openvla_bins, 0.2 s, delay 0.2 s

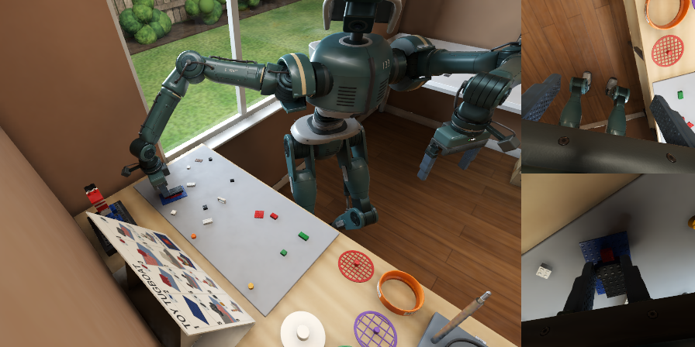R -357 62 1047, 7 66 75, -48 -64 60, 31. L 452 -11 698, 4 73 68, -96 22 -18, 110. Base. Camera 797, -4 -73 -68

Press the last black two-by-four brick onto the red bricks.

129 132 132 127 129 127 4 128 128 128 128 128 128 255 128 128 128
